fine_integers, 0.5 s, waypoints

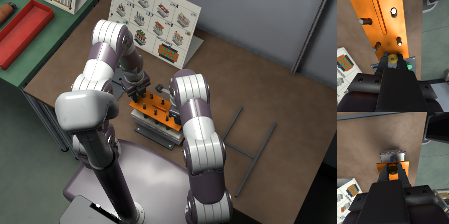R 370 85 181, 0 0 -100, -99 -10 0, 27. L 369 271 180, 0 0 -100, -91 41 0, 27. Base. Camera -228 -276 1573, 38 26 -89, 52 -85 -3
37006,8458,18071,-23304,21067,-20,2706,36927,27101,18007,17069,-26350,25,2704,0,0,0

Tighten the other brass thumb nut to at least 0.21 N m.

36967,8429,18086,-23148,21261,-15,4683,36958,26999,18003,16902,-26442,27,5049,-4,0,1
